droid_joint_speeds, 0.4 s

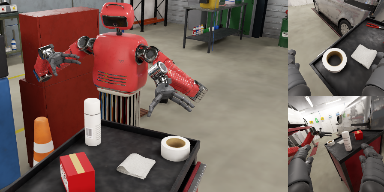R joints 31 47 -14 135 91 -48 96, 423 -84 273, 37 92 -10, 88 -39 -28, 126, tips 18 -74 147, 18 74 147, -18 74 147, -18 -74 147. L joints 28 63 -6 118 25 -100 148, 510 569 181, 57 58 -58, 72 -70 0, 126, tips 18 100 127, 18 -101 130, -18 -101 130, -18 101 130. Torso joints 721. Camera 1801 1059 816, -83 -41 -38, -45 89 3

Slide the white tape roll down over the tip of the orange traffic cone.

[0.00, 0.00, 0.00, 0.00, 0.00, 0.00, 0.00, 0.00, 0.000, 0.000, 0.000, 0.000, 0.000, 0.000, 0.000, 0.000, 0.000, 0.000, 0.000, 0.000, -0.07, 0.08, -0.13, -0.03, 0.12, 0.00, 0.25, 0.00, 0.000, 0.000, 0.000, 0.000, 0.000, 0.000, 0.000, 0.000, 0.000, 0.000, 0.000, 0.000, 0.000]
